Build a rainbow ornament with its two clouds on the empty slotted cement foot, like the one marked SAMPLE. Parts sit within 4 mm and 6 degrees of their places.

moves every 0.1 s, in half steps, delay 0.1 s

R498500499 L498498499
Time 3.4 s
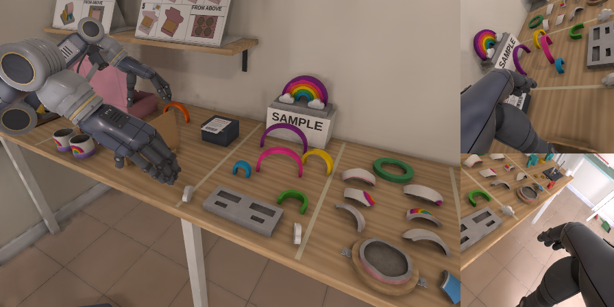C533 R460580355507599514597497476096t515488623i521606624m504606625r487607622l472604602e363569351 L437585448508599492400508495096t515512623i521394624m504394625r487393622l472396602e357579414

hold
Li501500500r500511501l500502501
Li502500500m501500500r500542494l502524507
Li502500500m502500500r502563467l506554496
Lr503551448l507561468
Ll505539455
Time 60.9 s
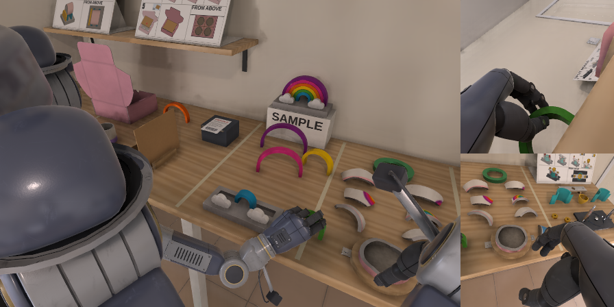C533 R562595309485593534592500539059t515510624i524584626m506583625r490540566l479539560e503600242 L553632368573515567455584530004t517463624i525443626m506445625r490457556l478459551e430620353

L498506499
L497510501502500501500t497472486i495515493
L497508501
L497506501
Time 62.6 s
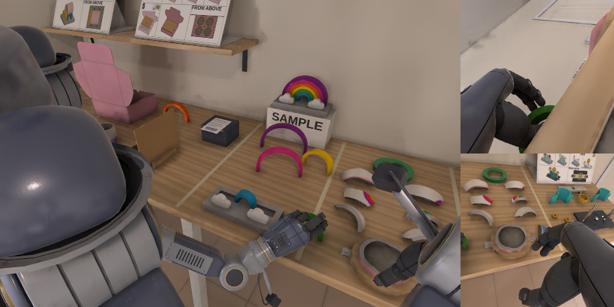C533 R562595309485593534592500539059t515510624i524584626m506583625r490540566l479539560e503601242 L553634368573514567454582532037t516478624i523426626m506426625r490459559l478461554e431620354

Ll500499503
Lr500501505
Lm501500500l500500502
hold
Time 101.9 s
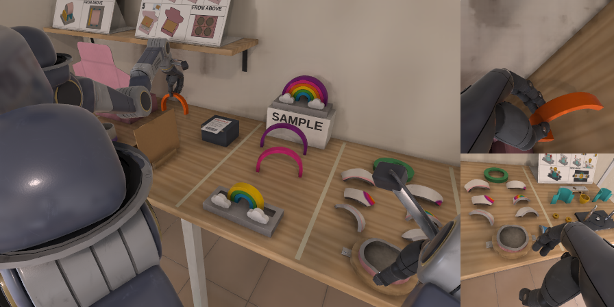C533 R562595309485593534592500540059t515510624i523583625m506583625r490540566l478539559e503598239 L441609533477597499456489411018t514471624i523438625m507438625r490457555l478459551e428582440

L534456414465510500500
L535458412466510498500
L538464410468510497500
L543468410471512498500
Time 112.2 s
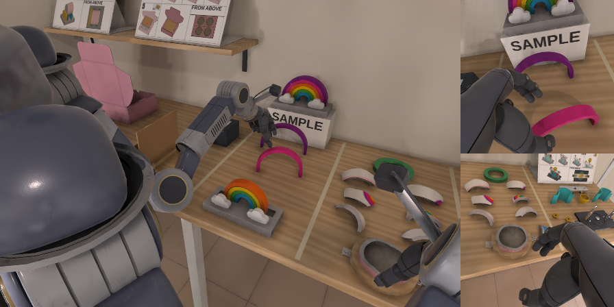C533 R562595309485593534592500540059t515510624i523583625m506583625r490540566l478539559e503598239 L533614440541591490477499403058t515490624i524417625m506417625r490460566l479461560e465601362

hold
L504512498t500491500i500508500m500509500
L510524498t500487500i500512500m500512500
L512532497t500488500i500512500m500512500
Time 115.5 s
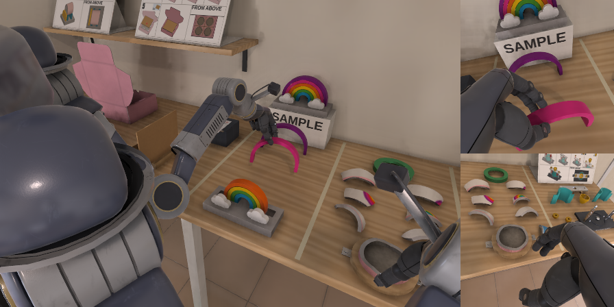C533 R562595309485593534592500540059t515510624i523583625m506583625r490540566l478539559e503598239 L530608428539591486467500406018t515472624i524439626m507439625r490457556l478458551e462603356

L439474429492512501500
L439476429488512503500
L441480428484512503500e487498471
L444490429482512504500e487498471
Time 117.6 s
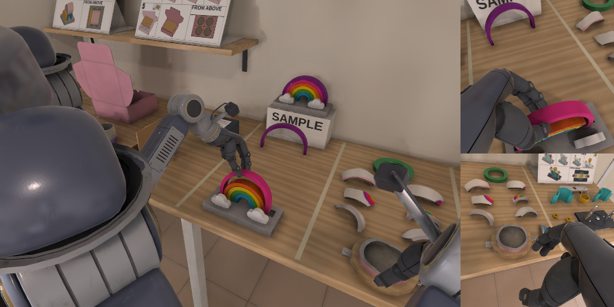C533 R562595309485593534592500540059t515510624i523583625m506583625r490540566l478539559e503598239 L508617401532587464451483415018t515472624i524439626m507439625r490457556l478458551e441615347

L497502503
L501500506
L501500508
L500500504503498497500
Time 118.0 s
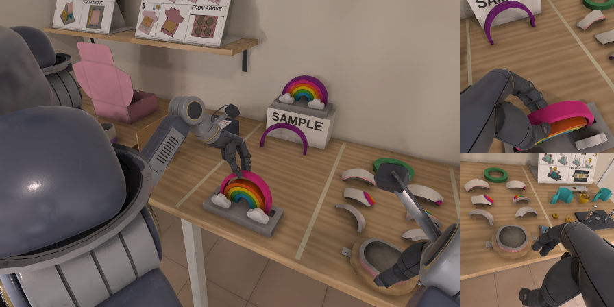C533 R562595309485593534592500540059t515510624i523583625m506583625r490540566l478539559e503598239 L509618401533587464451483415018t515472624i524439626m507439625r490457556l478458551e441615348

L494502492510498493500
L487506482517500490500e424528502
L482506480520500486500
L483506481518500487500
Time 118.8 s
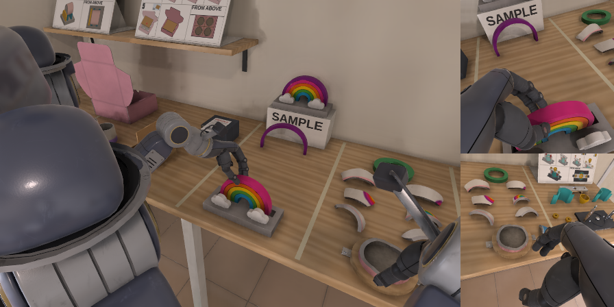C533 R562595309485593534592500540059t515510624i523583625m506583625r490540566l478539559e503598240 L507620398542588479451502413018t515472624i524439626m507439625r490457556l478458551e418623354

L498500501
hold
Lt503481494i498510496m499508497
Lt501494499i499503499m500503499
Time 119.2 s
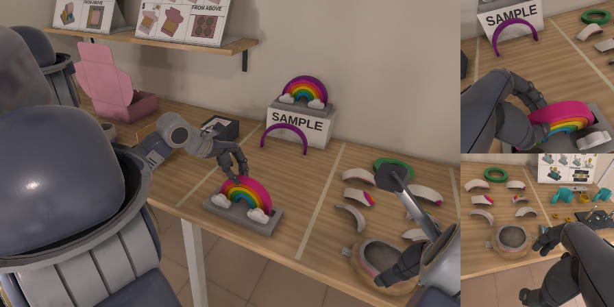C533 R562595309485593534592500540059t515510624i523583625m506583625r490540566l478539559e503598240 L507620398542588479451502413019t515473624i524439626m506439625r490457556l478458551e418623354

Lt500501500i500499500m500499500
Lt500502500i500498500m500498500
Lt500503500i500497500m500497500
Lt500503500i500496500m500496500
Lt500510500i500487500m500487500r500501502l500501504
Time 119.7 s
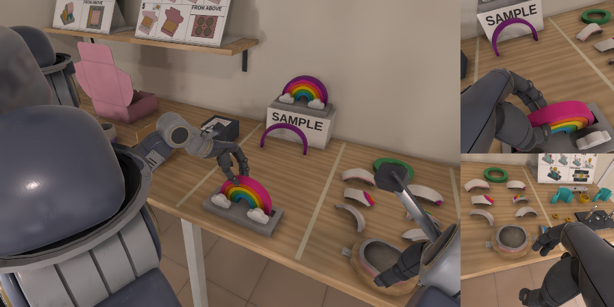C533 R562595309485593534592500540059t515510624i523583625m506583625r490540566l478539559e503598240 L507620398542588478451502413026t515476624i524436626m507435625r490457556l478458551e418623354

Lt500516500i500481500m500481500r500502506l500501503
Lt500512500r500501504l501502506
Lt500506500r500501503l500500503
Lr500500502l500500503
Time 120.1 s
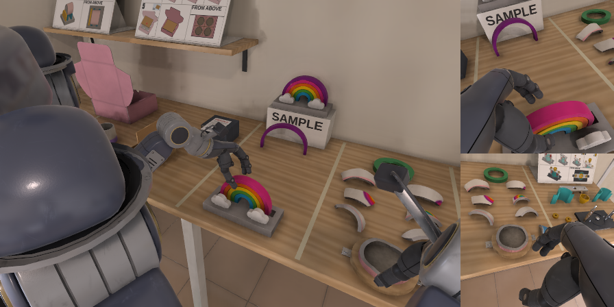C533 R562595309485593534592500540059t515510624i523583625m506583625r490540566l478539559e503598240 L507620398542588478451502413057t514490624i524418626m507418626r490459561l478460556e418623354

Ll500500502
Lr500500502
Lr500500502
Ll501500501
Lr500500502
L496498500
L490486502l500501501
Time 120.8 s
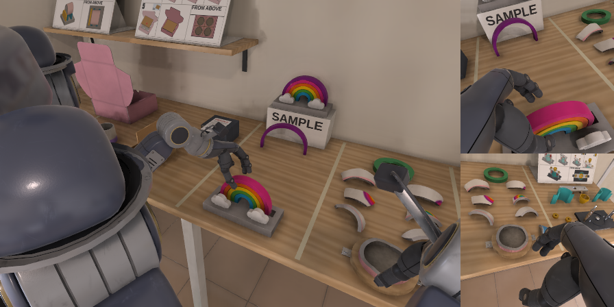C533 R562595309485593534592500540059t515510624i523583625m506583625r490540566l478539559e503598240 L507620398542588478451502413058t514490624i524417626m507417626r490459565l479460559e418623354

L486474508r500501501
L487462524500498500500
L490460542500494500500
L506472567499488498500
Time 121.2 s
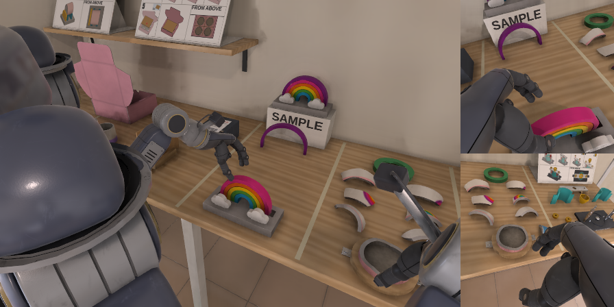C533 R562595309485593534592500540059t515510624i523583625m506583625r490540566l478539559e503598239 L504612403542588479453502412058t515490624i524417626m507417626r490460566l479461560e428620350

L524486588499486498500
L535494596499488498500
L540498598500490500500
L546498596500494504500e593454541
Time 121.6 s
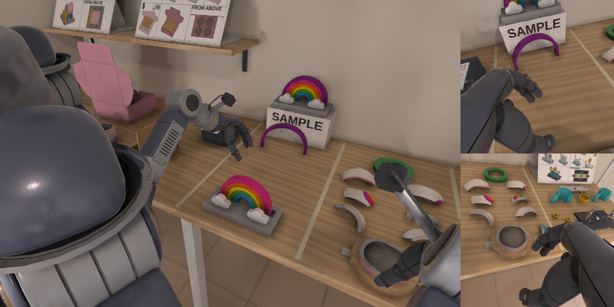C533 R562595309485593534592500540059t515510624i523583625m506583625r490540566l478539559e503598239 L512611424544588482461501408058t515490624i524417626m507416626r490460566l479461560e449612353

L549498594501498506500e588448550
L551498593501500506500
L551498593501502506500
L551498593501500506500
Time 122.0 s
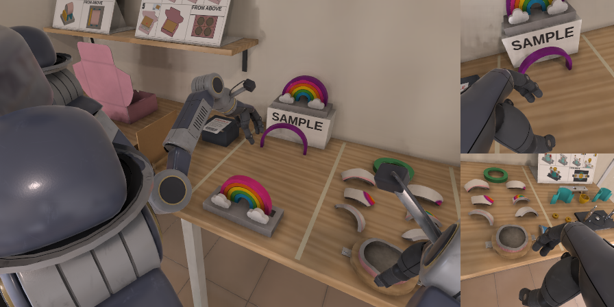C533 R562595309485593534592500540059t515510624i523583625m506583625r490540566l478539559e503598239 L522610442539590482461498408058t515490624i524417626m507416626r490460566l479461560e464603363

L552498591
L552498591
L549498590502498499500
L546498582504494498500
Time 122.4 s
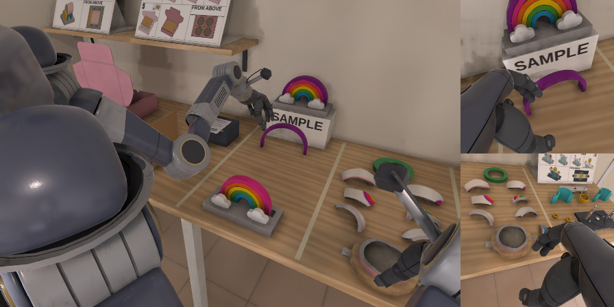C533 R562595309485593534592500540059t515510624i523583625m506583625r490540566l478539559e503598239 L535610466536591482461497408058t515490624i524417626m507416626r490460566l479461560e474589385

L541500571505494496500
L532506551502494495500e506468541
L523508531
L515506513501498497500
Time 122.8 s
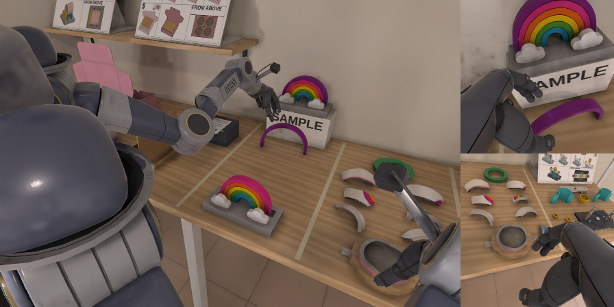C533 R562595309485593534592500540059t515510624i523583625m506583625r490540566l478539559e503598239 L542610478539591484464499407058t515490624i524417626m507416626r490460566l479461560e476583394

hold
hold
hold
hold
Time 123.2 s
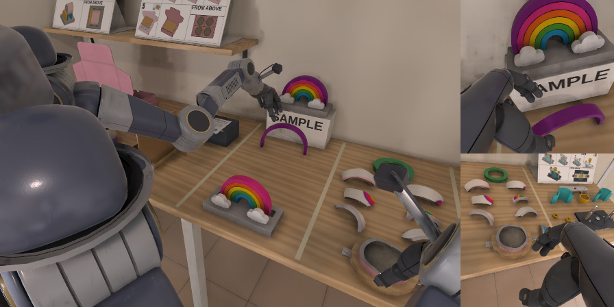C533 R562595309485593534592500540059t515510624i523583625m506583625r490540566l478539559e503598239 L543611479539591485465500406058t515490624i524417626m507416626r490460566l479461560e476582396

hold
L497500499
L499500498
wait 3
L502512499t500492500i500508500m500509500
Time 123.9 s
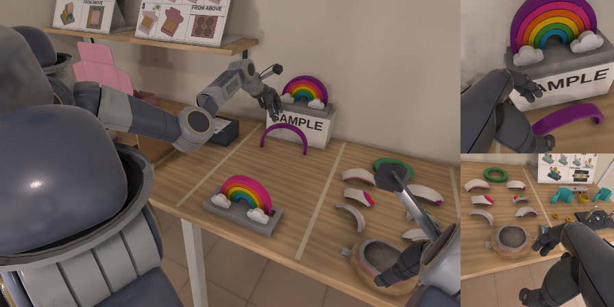C533 R562595309485593534592500540059t515510624i523583625m506583625r490540566l478539559e503598239 L543611479539591485465500406058t515490624i524417626m507416626r490460566l479461560e476582396

L507526497t500488500i500511500m500512500
L511532495t500489500i500512500m500512500
L513534494t500489500i500514500m500513500
L509528496t500490500i500514500m500513500
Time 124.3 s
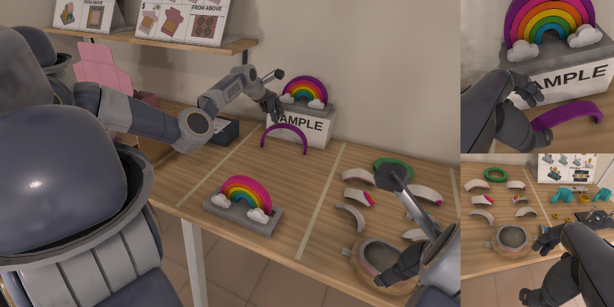C533 R562595309485593534592500540059t515510624i523583625m506583625r490540566l478539559e503598239 L545615478539591485465500406038t515480625i524427626m507427626r490460566l479461560e475583396

L505518498t500490500i500507500m500506500
L501508497t500496499i500503499m500503499
L499504498t502488496i499507497m499506497r500500499l500500499
Lt503476491i497515495m499513494r500500497l501500497
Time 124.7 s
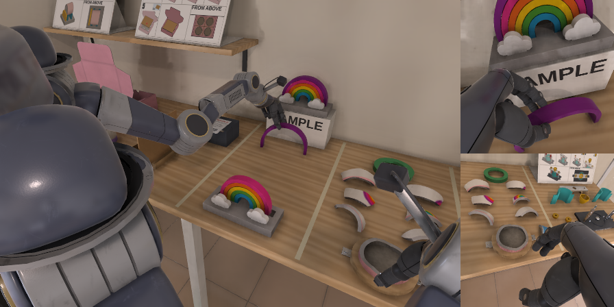C533 R562595309485593534592500540059t515510624i523583625m506583625r490540566l478539559e503598239 L547620478540591485465500406021t515473625i524437626m507437626r490460566l479461560e474584396

Lt504466485i497518493m499516492
Lr500500497l501499497
Lt504465485i497519492m499517492r500500497l501500497
hold
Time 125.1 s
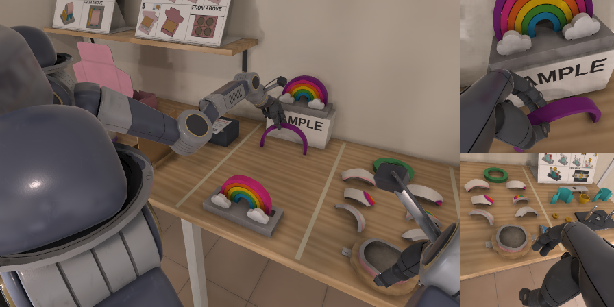C533 R562595309485593534592500540059t515510624i523583625m506583625r490540566l478539559e503598239 L547620478540591485465500406018t515471624i524439625m507439625r491460562l479461556e474584396

Lt504467486i497519493m498516493r500500497l500500498
Lt504468487i497517494r499500497l500500498
L497498499t504469488m498514494
L497492499t503471489i496516494r500499498l500499498
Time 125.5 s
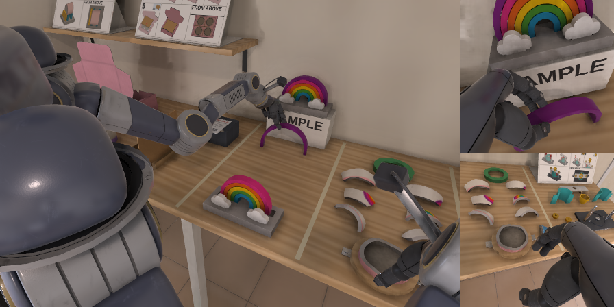C533 R562595309485593534592500540059t515510624i523583625m506583625r490540566l478539559e503598239 L547620478540591485465500406018t515472624i525439625m507439625r491460559l479461554e474584396

L497482499t503473490i497515494m499513494
L498468501t503474491i498515495m499512495
L496462502502498499500i498514495r499499499l500499499
L496464500t503475491
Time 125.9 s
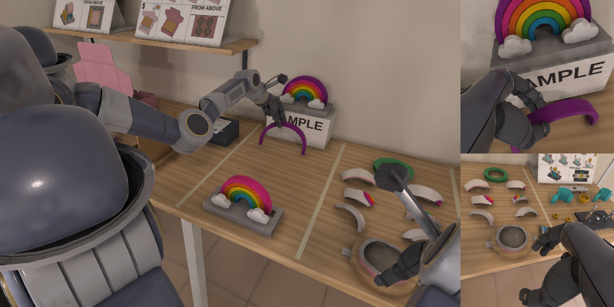C533 R562595309485593534592500540059t515510624i523583625m506583625r490540566l478539559e503598239 L548616478540591485465500406018t514472624i524439626m507439625r491459557l479460552e475583396

L497472499r499499499l500499499
L498482501t503476492m499511495r500498499
Lt503475491m499512495
Lt503474491
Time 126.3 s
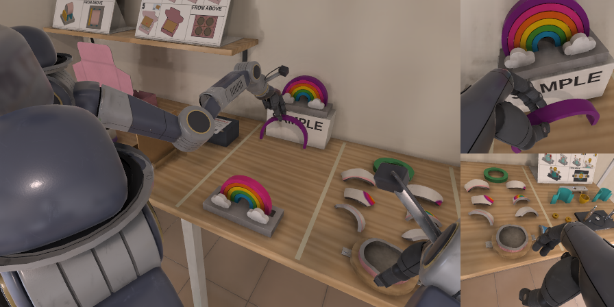C533 R562595309485593534592500540059t515510624i523583625m506583625r490540566l478539559e503598239 L548611478540591486465500406018t514472624i523439626m507439625r490458556l478459551e476581396

hold
L496498500
hold
L494494492
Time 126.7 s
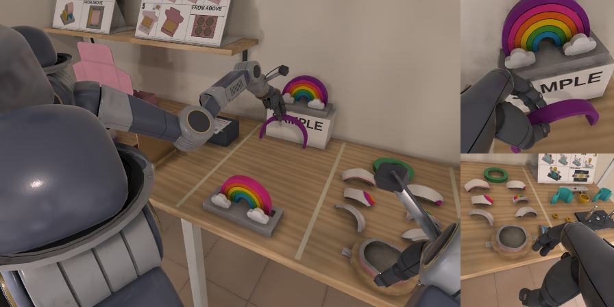C533 R562595309485593534592500540059t515510624i523583625m506583625r490540566l478539559e503598239 L547611478540591486466500406018t514472624i523439626m507439625r490457556l478459551e476582396

L487484475500502500500
L479478454500504500500
L471480436500504500500
L465482423501504502500e498528433
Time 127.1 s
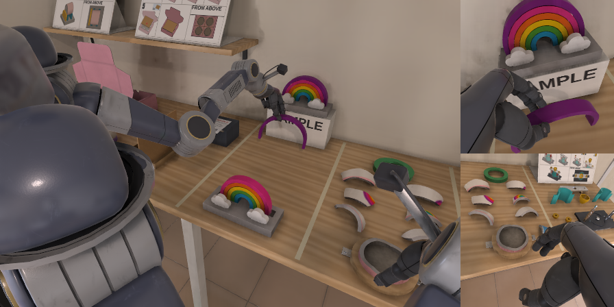C533 R562595309485593534592500540059t515510624i523583625m506583625r490540566l478539559e503598239 L545609472539591485464501407018t514472624i523439626m507439625r490457556l478459551e476584391

L461484414501504502500e493528426
L459484409
L456484408499502498500
L454484409
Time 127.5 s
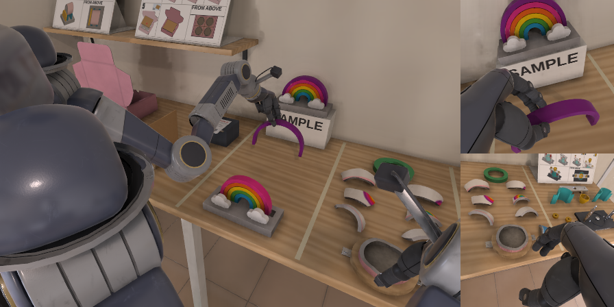C533 R562595309485593534592500540059t515510624i523583625m506583625r490540566l478539559e503598239 L536605451539591486462502407018t514472624i523439626m507439625r490457556l478459551e472594370

L452482410497500497500
L451480412495498498500
L450480413493500499500e473516444
L450480415489504500500
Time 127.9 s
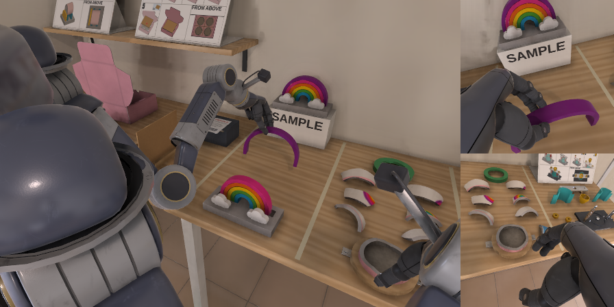C533 R562595309485593534592500540059t515510624i523583625m506583625r490540566l478539559e503598239 L526601431541590484463501407018t514472624i523439626m507439625r490457556l478459551e465600356

L449482416485508505500
L448484418484510509500
L448488418481514511500
L454504428481514511500
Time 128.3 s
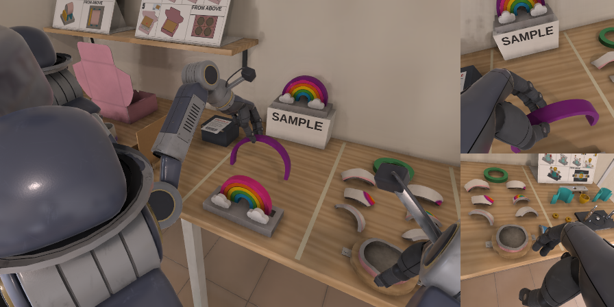C533 R562595309485593534592500540059t515510624i523583625m506583625r490540566l478539559e503598239 L515597412537589473458490410018t514472624i523439626m507439625r490457556l478459551e461601349

L468526449484512509500
L480538470490510507500e476514485
L489538490
L496526500
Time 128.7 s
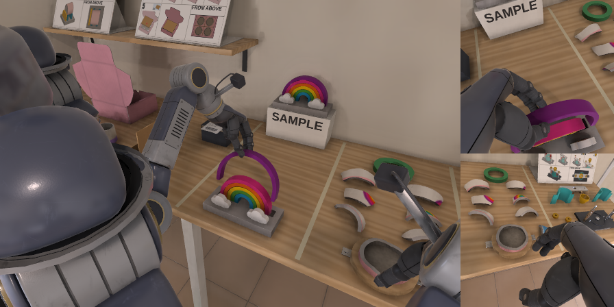C533 R562595309485593534592500540059t515510624i523583625m506583625r490540566l478539559e503598239 L509602401529588462452480415018t514472624i523439626m507438625r490457556l478459551e457603346

hold
hold
L497498499
hold
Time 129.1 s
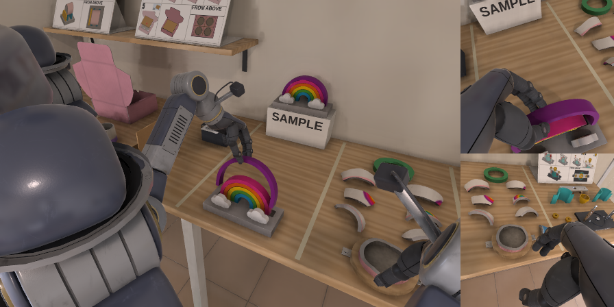C533 R562595309485593534592500540059t515510624i523583625m506583625r490540566l478539559e503598239 L509606401529588462451479415018t514472624i523439626m507438625r490457556l478459551e455605346

L496502502
L497510503500498500500
L497518503
L496520502
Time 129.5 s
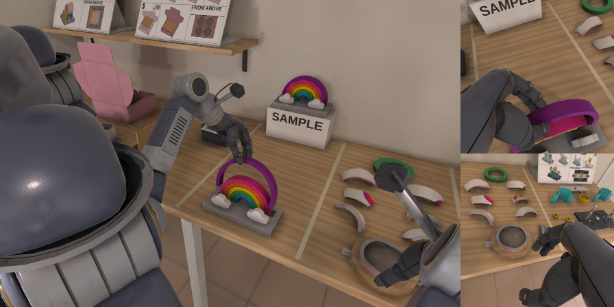C533 R562595309485593534592500540059t515510624i523583625m506583625r490540566l478539559e503598239 L509607401529588462452479415018t514472624i523439626m507438625r490457556l478459551e454606346

L496518502
L497518499
L497516499
L496510502
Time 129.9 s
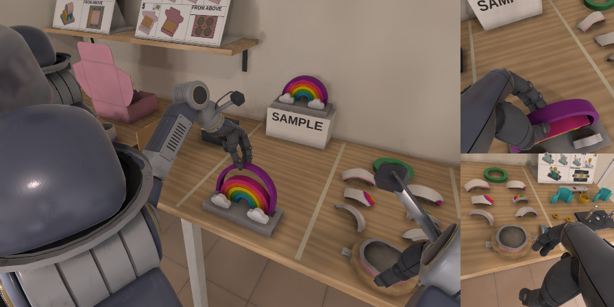C533 R562595309485593534592500540059t515510624i523583625m506583625r490540566l478539559e503598240 L509612401529588462452479415018t514472624i523439626m507438625r490457556l478459551e450608346

L498506501
L499506498501500502500
L499506498
L502502499
